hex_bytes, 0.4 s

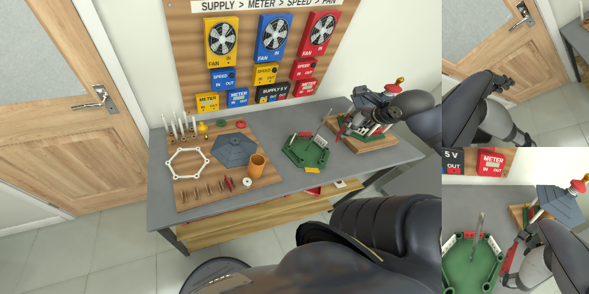R 459 417 447, -17 98 12, 54 0 84, 37, tips 15 10 124, 15 80 125, 6 43 69, -10 41 61, -21 40 56. L -462 290 120, 0 100 0, 41 0 -91, 96, tips 15 12 123, 21 -106 124, 4 -106 125, -13 -107 122, -28 -104 102. Base. Camera 603, 0 76 65, 100 0 0

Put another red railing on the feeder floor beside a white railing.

70980FBF17FF7F885BC3F800800800800800800800800800800800800800800800800800800800800800000800800800800800800800800800800800800800800800800800800
